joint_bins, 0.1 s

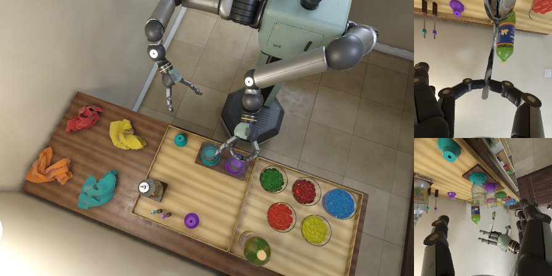R joints 134 105 -121 117 -61 28 -29, 469 -375 284, 46 65 -60, -81 58 1, 126, tips 0 -76 145, 23 74 147, 0 74 147, -23 74 147. L joints 131 -17 -126 95 -72 -25 119, 665 -56 362, 92 13 -37, -13 99 2, 4, tips 0 18 129, 23 -96 134, 0 -4 131, -23 -96 134. Torso joints 810. Base. Camera 849 -122 1232, -25 -10 -96, -34 94 -1

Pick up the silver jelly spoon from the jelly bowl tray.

128 128 128 128 128 128 128 255 128 128 128 128 128 128 128 128 128 128 128 128 125 128 128 127 126 126 129 0 128 128 128 128 128 128 128 128 128 128 128 128 128 128 128 128
